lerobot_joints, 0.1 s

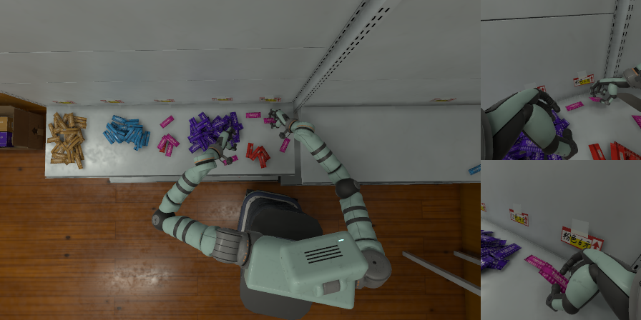R joints 69 6 -43 60 62 -54 55, 598 163 34, -21 54 -81, 94 35 0, 12, tips 15 22 91, 15 55 92, 5 38 53. L joints 4 63 10 129 77 -64 79, 471 295 127, 16 -60 -79, -97 -26 0, 22, tips 13 -15 91, 14 -63 92, 5 -37 62. Torso joints 151. Base. Camera 344 238 1174, 4 2 -100, 19 -98 -1
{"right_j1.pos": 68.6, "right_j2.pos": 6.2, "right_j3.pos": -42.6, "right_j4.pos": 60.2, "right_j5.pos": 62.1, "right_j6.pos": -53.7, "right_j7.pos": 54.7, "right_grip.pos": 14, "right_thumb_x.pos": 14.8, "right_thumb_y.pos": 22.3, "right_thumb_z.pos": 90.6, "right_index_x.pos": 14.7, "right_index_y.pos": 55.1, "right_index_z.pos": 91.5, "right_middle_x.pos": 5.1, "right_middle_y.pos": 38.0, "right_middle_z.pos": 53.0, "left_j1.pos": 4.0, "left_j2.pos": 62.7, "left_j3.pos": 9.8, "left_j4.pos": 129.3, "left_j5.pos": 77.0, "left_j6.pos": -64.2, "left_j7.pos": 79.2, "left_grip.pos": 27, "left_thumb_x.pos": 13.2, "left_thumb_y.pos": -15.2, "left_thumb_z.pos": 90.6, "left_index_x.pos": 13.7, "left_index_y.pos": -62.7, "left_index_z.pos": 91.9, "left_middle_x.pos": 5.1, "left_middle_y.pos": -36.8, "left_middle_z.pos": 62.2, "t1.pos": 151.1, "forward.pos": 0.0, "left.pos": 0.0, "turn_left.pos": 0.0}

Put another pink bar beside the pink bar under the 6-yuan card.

{"right_j1.pos": 68.9, "right_j2.pos": 3.7, "right_j3.pos": -41.6, "right_j4.pos": 56.5, "right_j5.pos": 54.3, "right_j6.pos": -49.9, "right_j7.pos": 61.7, "right_grip.pos": 0, "right_thumb_x.pos": 14.5, "right_thumb_y.pos": 26.1, "right_thumb_z.pos": 88.6, "right_index_x.pos": 15.5, "right_index_y.pos": 49.9, "right_index_z.pos": 89.4, "right_middle_x.pos": 5.1, "right_middle_y.pos": 38.0, "right_middle_z.pos": 52.9, "left_j1.pos": 4.0, "left_j2.pos": 62.7, "left_j3.pos": 9.8, "left_j4.pos": 129.3, "left_j5.pos": 77.0, "left_j6.pos": -64.2, "left_j7.pos": 79.2, "left_grip.pos": 27, "left_thumb_x.pos": 13.2, "left_thumb_y.pos": -15.0, "left_thumb_z.pos": 90.6, "left_index_x.pos": 13.7, "left_index_y.pos": -62.8, "left_index_z.pos": 91.8, "left_middle_x.pos": 5.2, "left_middle_y.pos": -36.9, "left_middle_z.pos": 61.9, "t1.pos": 151.1, "forward.pos": 0.0, "left.pos": 0.0, "turn_left.pos": 0.0}
